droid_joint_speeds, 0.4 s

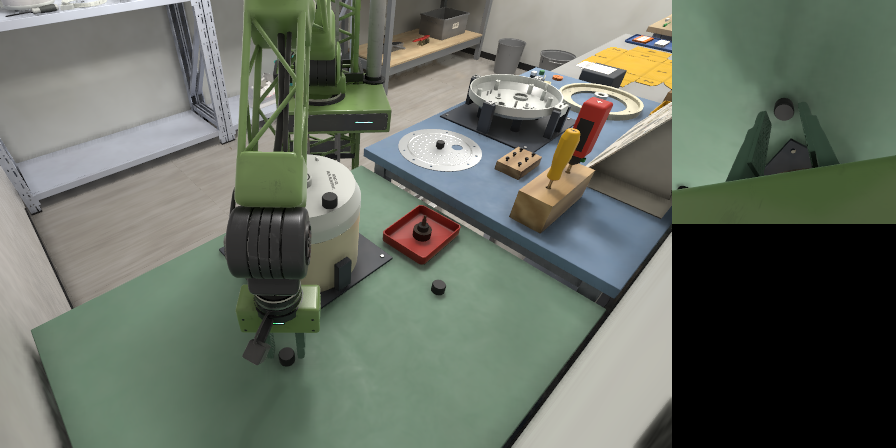R joints 4 52 81 0 47 -1, 998 -73 13, 0 0 -100, -6 -100 0, 36. Torso joints 568. Base. Camera 1347 -14 585, -75 4 -66, 5 100 0

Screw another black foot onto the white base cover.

[0.00, 0.04, 0.01, 0.00, -0.05, 0.00, 0.65, 0.000, 0.000, 0.000, 0.000]
